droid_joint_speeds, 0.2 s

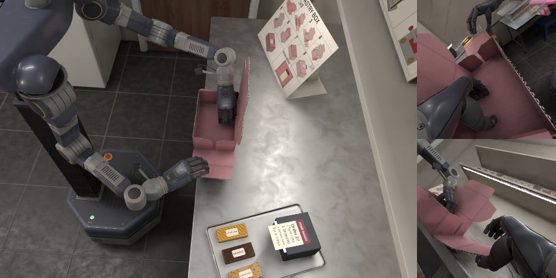R joints 29 -3 7 91 89 -69 -92, 478 -223 73, 64 43 -63, 53 34 77, 52, tips 15 13 124, 21 79 126, 4 79 125, -12 80 121, -27 82 109. L joints 22 50 -57 58 73 -72 -64, 550 63 18, 1 1 -100, -13 99 1, 50, tips 15 -14 125, 21 -78 125, 4 -80 125, -12 -80 121, -28 -82 109. Torso joints 638. Base. Camera 530 -801 1130, -2 56 -83, 100 6 2

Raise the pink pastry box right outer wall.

[-0.12, 0.00, -0.11, 0.48, -0.16, 0.16, 0.53, 0.48, 0.000, 0.000, 0.000, 0.000, 0.000, 0.000, 0.000, 0.000, 0.000, 0.000, 0.000, 0.000, 0.000, 0.000, 0.000, 0.00, 0.00, 0.00, 0.00, 0.00, 0.00, 0.00, 0.50, 0.000, 0.000, 0.000, 0.000, -0.005, 0.000, 0.000, 0.000, 0.000, 0.000, 0.000, 0.000, 0.000, 0.000, 0.000, 0.000, 0.000, 0.000, 0.00]
